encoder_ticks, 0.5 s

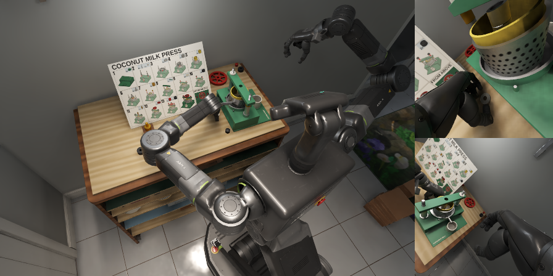R joints 146 80 -102 113 100 -90 24, 371 -370 321, 0 0 -100, 98 17 0, 43, tips 15 18 125, 23 76 126, 6 76 126, -10 41 66, -21 39 60. L joints 87 14 -97 91 58 -53 59, 498 -93 19, -6 -10 -99, -85 53 0, 23, tips 17 -21 107, 17 -74 108, 6 -43 74, -10 -40 66, -22 -39 60. Torso joints 296. Base. Camera -113 398 977, 45 -32 -83, -57 -82 1
3707,2962,888,3329,3180,1020,2322,43,15,18,125,23,76,126,6,76,126,-10,41,66,-21,39,60,3040,2209,945,3080,2708,1443,2714,23,17,-21,107,17,-74,108,6,-43,74,-10,-40,66,-22,-39,60,296,0,0,2048

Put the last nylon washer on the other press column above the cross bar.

3707,2963,888,3328,3180,1020,2322,43,15,18,125,23,76,126,6,75,126,-10,41,66,-21,39,59,3026,2208,940,3075,2694,1450,2717,22,17,-23,106,17,-71,108,6,-43,74,-10,-40,65,-21,-40,60,296,0,0,2048
